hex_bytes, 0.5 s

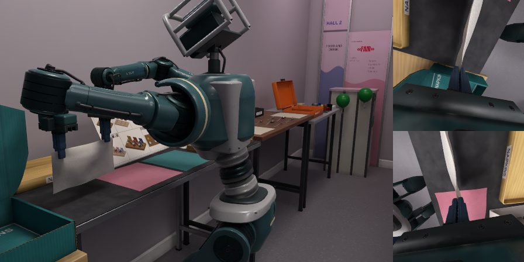R -309 248 1136, 1 100 0, -89 1 46, 2. L -400 260 970, 0 100 0, 88 0 -47, 2. Base. Camera 1263, 0 19 98, 100 0 0

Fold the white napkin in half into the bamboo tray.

800800800800800800FFF800800800800800800FFF83576884E
